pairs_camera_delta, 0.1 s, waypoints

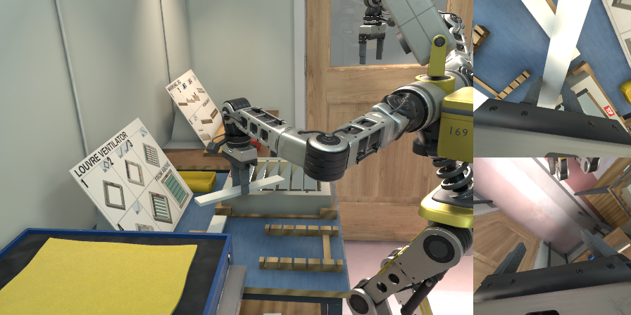R 499 -368 1603, 6 93 36, -70 29 -65, 110. L 11 78 1156, 5 93 36, -48 -29 83, 38. Base. Camera 609, -6 -93 -36

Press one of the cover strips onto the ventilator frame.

R: position x=+1 y=+0 z=+0 | L: position x=+9 y=-5 z=+8 rotation rx=+0.2 ry=+4.8 rz=+1.5 grip=-10 | base forward=+0 left=+0 turn_left=+0.0
